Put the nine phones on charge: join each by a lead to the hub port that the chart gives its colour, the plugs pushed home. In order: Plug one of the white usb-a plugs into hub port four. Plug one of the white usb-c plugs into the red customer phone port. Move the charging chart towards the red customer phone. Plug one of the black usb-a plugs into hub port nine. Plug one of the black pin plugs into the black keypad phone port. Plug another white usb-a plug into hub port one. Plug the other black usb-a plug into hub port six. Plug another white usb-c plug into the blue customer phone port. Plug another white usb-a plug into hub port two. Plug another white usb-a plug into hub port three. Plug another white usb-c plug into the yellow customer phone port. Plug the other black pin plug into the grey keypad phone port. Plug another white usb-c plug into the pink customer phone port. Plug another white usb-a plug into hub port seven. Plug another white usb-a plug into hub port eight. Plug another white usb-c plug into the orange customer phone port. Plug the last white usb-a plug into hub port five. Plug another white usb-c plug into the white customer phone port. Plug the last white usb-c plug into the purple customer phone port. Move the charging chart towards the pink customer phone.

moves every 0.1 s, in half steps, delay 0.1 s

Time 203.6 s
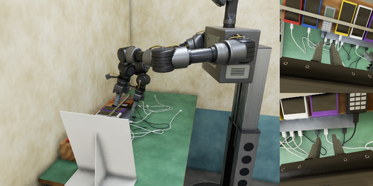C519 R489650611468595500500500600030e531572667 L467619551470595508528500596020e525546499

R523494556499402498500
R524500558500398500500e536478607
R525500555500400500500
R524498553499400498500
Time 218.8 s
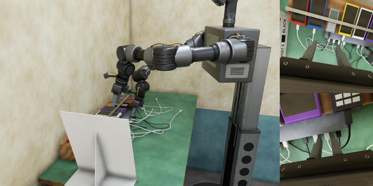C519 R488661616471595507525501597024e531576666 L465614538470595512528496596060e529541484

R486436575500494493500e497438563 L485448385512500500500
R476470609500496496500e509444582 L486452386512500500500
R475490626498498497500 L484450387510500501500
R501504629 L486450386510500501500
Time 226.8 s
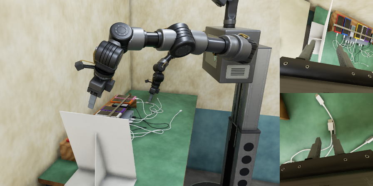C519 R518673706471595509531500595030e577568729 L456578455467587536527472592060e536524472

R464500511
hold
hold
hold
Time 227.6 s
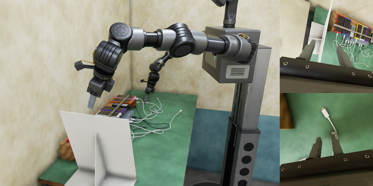C519 R509673709470595506519500598026e574568727 L456578455467587536527472592060e536524472

R435498531500454500500
R440498528500460500500
R453498522500468500500
R472500512500482500500
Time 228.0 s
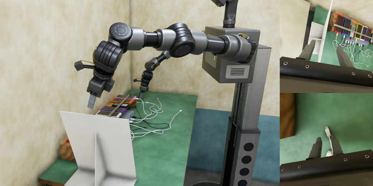C519 R497673715470595497491500600026e567569723 L456578455467587536527472592060e536524472

hold
hold
hold
hold
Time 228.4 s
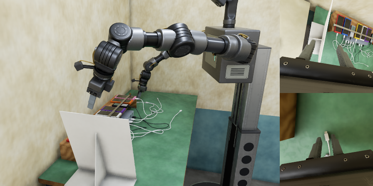C519 R495673715470595496488500599026e566569722 L456578455467587536527472592060e536524472

hold
R500514500
R502530499e490512487
R502538499
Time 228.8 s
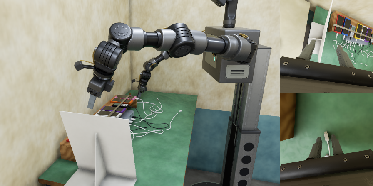C519 R495676715470595496488500599026e565570721 L456578455467587536527472592060e536524472

R502532499
R502522499
R500506500501500502500
R500500500
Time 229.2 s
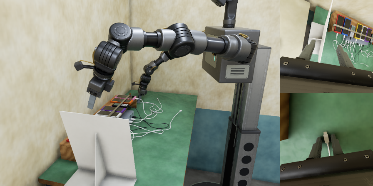C519 R495681715469595496488500599026e564573719 L456578455467587536527472592060e536524472

R502498499500500500474
hold
R500500500
hold
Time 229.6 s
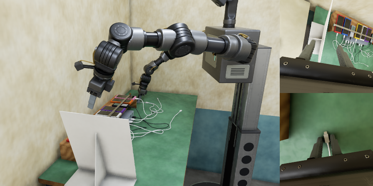C519 R496681715469595496488500599012e564573719 L456578455467587536527472592060e536524472

hold
hold
R501496502
R501470502
R498440501
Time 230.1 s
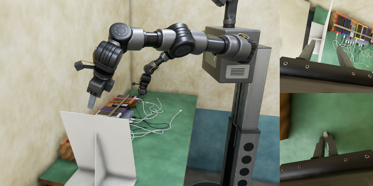C519 R496679715469595496488500599011e565572720 L456578455467587536527472592060e536524472

R500426500
R502432499
R502458499
hold
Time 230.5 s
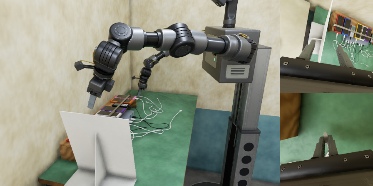C519 R496666715469595497489500599011e568564725 L456578455467587536527472592060e536523472

hold
hold
hold
hold
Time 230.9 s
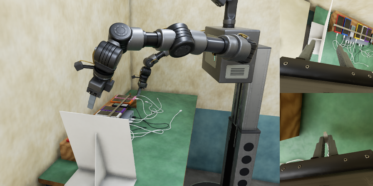C519 R495666715469595496488500599011e568564725 L456578455467587536527472592060e536524472

hold
hold
R517476494500502500500
R536450489501506497500
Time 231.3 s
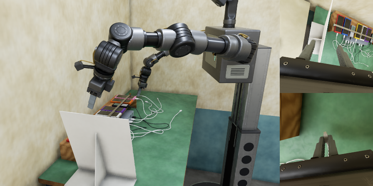C519 R497664714469595497489500599011e569563726 L456579455467587536527472592060e536524472

R548428479500510496500
R552424465500512496500e537454529
R535434436501516497500e509468511
R514452406499518498500e478486490
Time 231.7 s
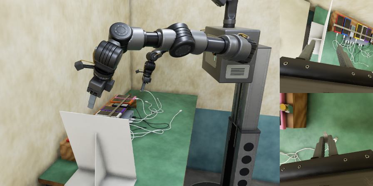C519 R506650708471596500498500600011e575555731 L457578455467587536527472592060e536523472

R487478385499520498500e443502469
R471496379500518500500
R464504374500518500500
R466504373501518502500
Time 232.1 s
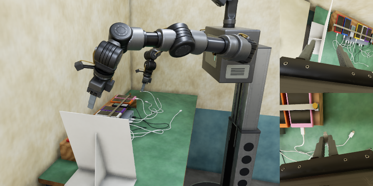C519 R502647683471596503511500599011e561557722 L456579455467587536527472592060e536523472

R467504375501518502500
R469504375501518502500e411518407
R469508383499516503500e420516402
R469516394500514504500
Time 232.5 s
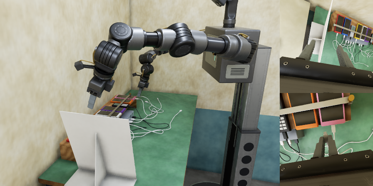C519 R496648658470595507523500597011e544562703 L456578455467587536527472592060e536523472

R479534433501510502500
R489544471
R498534497
R501514502
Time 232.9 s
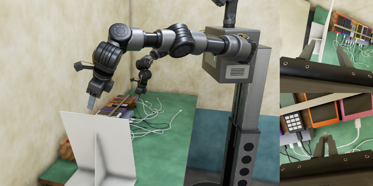C519 R493656649470595509528499596011e539567694 L456579455467587536527472592060e536523472

hold
hold
hold
hold
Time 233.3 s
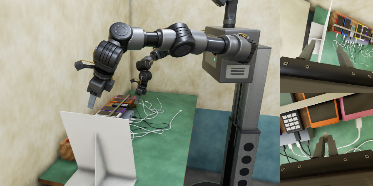C519 R493656649470595509528500596011e539568694 L456578455467587536527472592060e536523472

hold
R494500509
R490500514
R486500511
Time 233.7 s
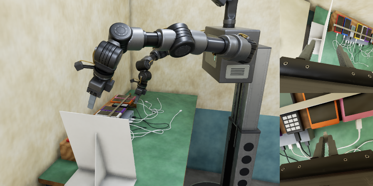C519 R492656650470595509528500596011e539567694 L456578455467587536527472592060e536523472

R487500506
R488498503
R488498503
R487500506
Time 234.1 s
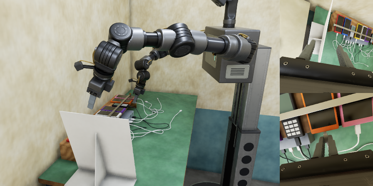C519 R489656651470595509528500596011e539567694 L456578455467587536527472592060e536523472

R484500505
R481500507499502503500
R478500507
hold
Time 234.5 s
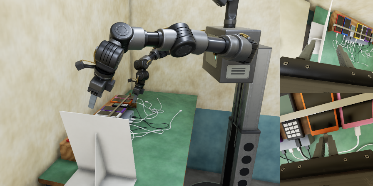C519 R488656652471595508528500596011e539567693 L457578455466587536527472592060e536523472

hold
R494500501
R502500499
R503500498
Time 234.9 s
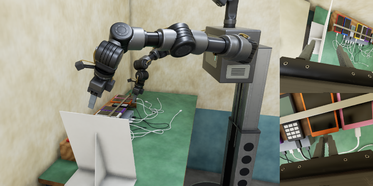C519 R488656652470595509528500596011e539567693 L456578455467587536527472592060e536523472

R503500498
hold
hold
R503500498500500500514
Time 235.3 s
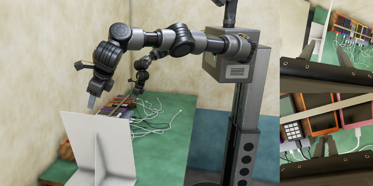C519 R488656652469595509528500596011e539567694 L456578455467587536527472592060e536523472

R503500498499500498509
hold
hold
R504484500
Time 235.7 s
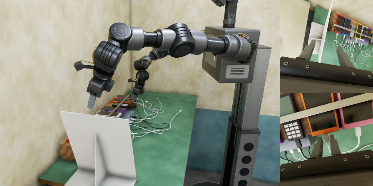C519 R488656651470595509528500596020e539567694 L456578455467587536527472592060e536523472

R509456499e495470508
R519442516500504500510
R534450547500512500500
R542478582502520499500
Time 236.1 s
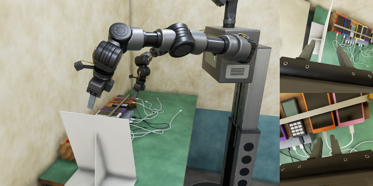C519 R492647655470595510532500595030e541561699 L456579455467587536527472592060e536523472

R543506607500524500500
R544530619499526498500e563504571
R543538622499526498500e566502567
R542536620500528500500
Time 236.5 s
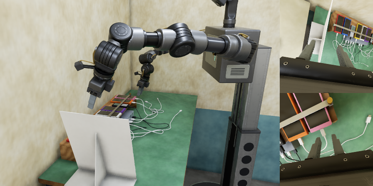C519 R500651678473595515548500588030e553561713 L456578455467587536527472592060e536523472

R545536618500528500500
R545534618500528500500
R544534619500526500500
R540542609500524500500
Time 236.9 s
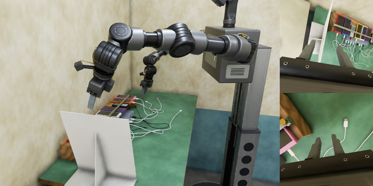C519 R509658703476595520564500577030e567563725 L456578455467587536527472592060e536523472

R534556592500520500500e539510521
R522564562500514500500e518516506
R509564530
R503548505501502502500
